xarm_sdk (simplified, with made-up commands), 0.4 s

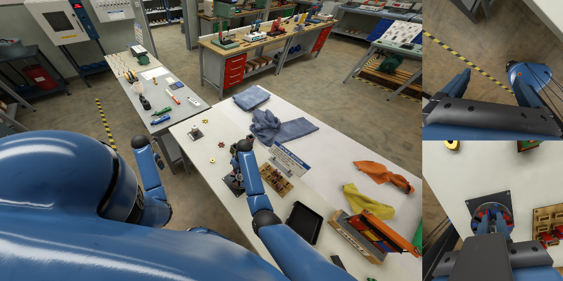R 518 45 101, 0 0 -100, 84 -55 0, 18. L 342 496 131, 5 4 -100, -7 -100 -4, 94. Base. Camera 99 31 862, 57 25 -78, 40 -92 0
right.set_servo_cartesian([518.3, 45.0, 101.5, 179.9, -0.1, 56.6])
right.set_gripper_position(166)
left.set_servo_cartesian([341.8, 495.6, 130.6, -177.4, -2.7, -4.3])
left.set_gripper_position(850)
base.move(0.0, 0.0, 0.0)

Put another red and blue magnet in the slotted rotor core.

right.set_servo_cartesian([565.0, -45.2, 101.1, 180.0, -0.1, 22.4])
right.set_gripper_position(129)
left.set_servo_cartesian([341.9, 495.1, 130.8, -177.4, -2.7, -4.3])
base.move(0.1, 0.1, 0.0)
